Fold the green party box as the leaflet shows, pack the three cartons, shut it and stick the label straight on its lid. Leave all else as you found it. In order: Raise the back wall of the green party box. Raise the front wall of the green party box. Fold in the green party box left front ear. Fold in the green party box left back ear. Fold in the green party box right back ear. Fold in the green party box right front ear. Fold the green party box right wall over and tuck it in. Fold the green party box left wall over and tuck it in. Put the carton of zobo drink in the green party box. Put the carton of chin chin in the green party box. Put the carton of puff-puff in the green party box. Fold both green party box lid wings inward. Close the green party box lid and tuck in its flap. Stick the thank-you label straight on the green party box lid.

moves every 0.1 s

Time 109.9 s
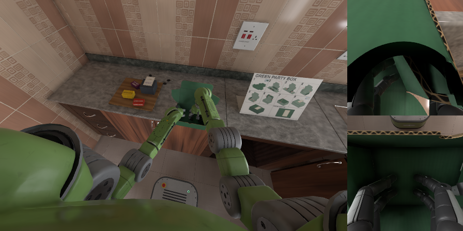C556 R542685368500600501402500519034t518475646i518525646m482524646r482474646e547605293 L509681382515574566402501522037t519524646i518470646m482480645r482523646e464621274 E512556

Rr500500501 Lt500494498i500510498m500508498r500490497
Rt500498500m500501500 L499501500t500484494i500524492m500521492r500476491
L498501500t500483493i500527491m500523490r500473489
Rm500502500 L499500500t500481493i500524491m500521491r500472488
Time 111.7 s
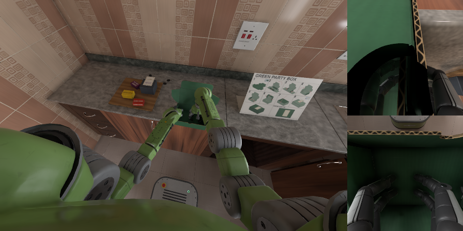C556 R542685368500600500402500518035t518474647i518526646m482526646r482475646e547605293 L506681383516570570402500522003t519511644i518492641m482491643r482511645e462623271 E512556

Ri500507503 L500505498512500497500t500493497i500508497m500513494r500484492
L500509498508500498500t500495498i500506498m500512494r500485493
L500514499t500496499i500505499r500487494
L500517499i500504499m500511495r500488494
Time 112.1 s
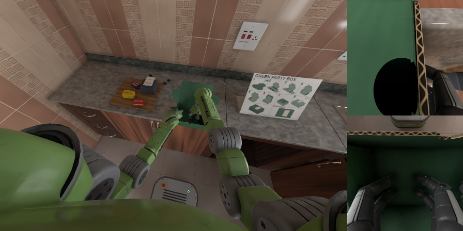C556 R542685369500600501402500519035t518474647i518525647m482526646r482474647e547605294 L507681384517563576402500522005t519512644i518491641m482491644r482512645e462625270 E512556

Li500501500m500509495
Lm500508496r500488494
Ri500509502r500501500 Li500500501r500488495
Lr500489495
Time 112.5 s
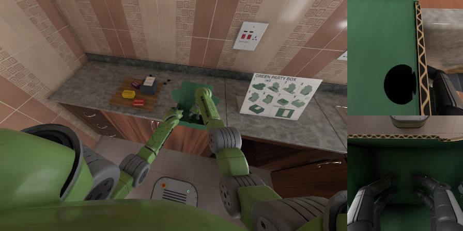C556 R542685369500600501402500519034t518474647i518525647m482526646r482474647e548605294 L507681384518564575403501522006t519513644i518490642m482491644r482512645e462624270 E512556

Lt500497499m500504498r500494498
Lt500501500i500501499m500501500r500499500
Ri500509502r500501500 Li500500499m500499500r500501500
Rt500500499 Lt500501500i500498499m500498500r500501500
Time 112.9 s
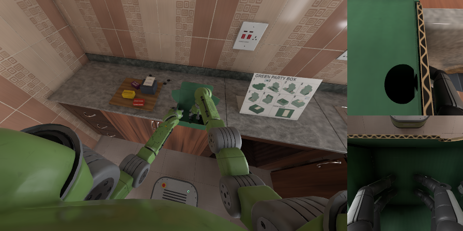C556 R542685369500600501402500519035t518475647i518525646m482526646r482474647e547605294 L507681384518564575403501523008t519515645i518491642m482491644r482515646e462624270 E512556

Lt500501500i500497500m500497500r500501500
Lt500502499i500496500m500497500r500502499
Lt500509501i500490503m500489502r500509500
Rt500500501 Lt500511501i500489504m500488502r500511500
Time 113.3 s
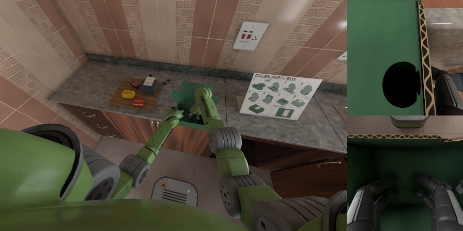C556 R542685369500600501402500519035t518475646i518526646m482526646r482475646e547605294 L508681383519564575403501524021t519521645i518484643m482484645r482520645e462624270 E512556

Lt500508502i500490504m500489502r500509501
Lt500503501i500494502m500493501r500504501
L496509499i500496502
Ri500509503 L496499499505498500500i500498501
